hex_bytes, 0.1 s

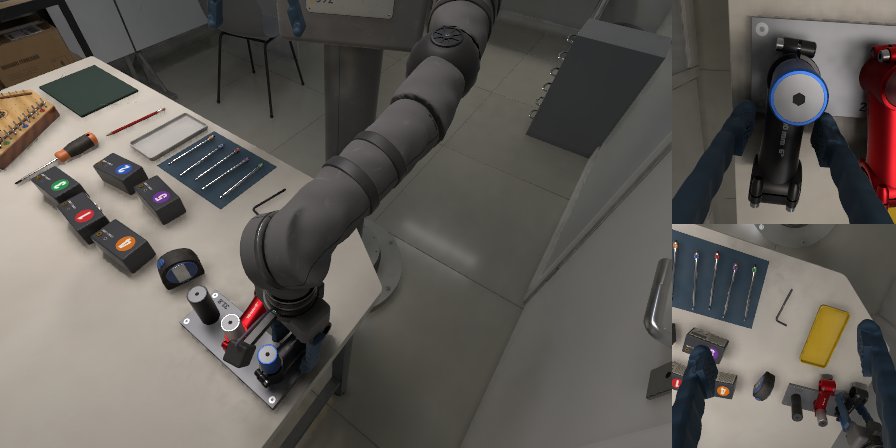R -124 232 605, 0 100 0, 98 0 -18, 124. L -58 553 205, -4 100 -4, -72 0 69, 51. Camera 586, 1 77 63, 100 -1 0

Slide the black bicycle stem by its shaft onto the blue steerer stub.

80080080080080080000080B8017547FA7E67FF8FB
